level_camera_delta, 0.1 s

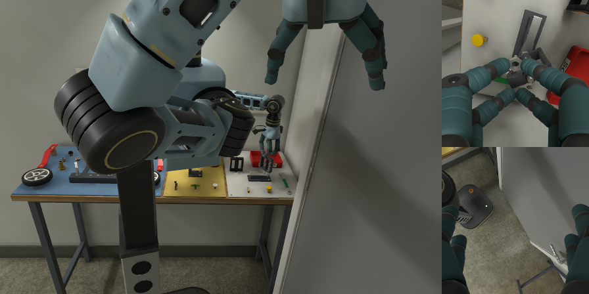R 139 74 381, 31 86 41, 89 -12 -44, 112, tips 19 -66 131, 19 66 131, -19 66 131, -19 -66 131. L 240 580 1079, 0 100 0, -31 0 95, 10, tips 18 13 131, 19 -13 131, -19 -7 129, -19 8 129. Base. Camera 731, 3 46 89, 100 -6 0

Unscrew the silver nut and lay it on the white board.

R500500500500500500500 L482506466500571500490t500494498i500509497m500504499r500496499 B500500500
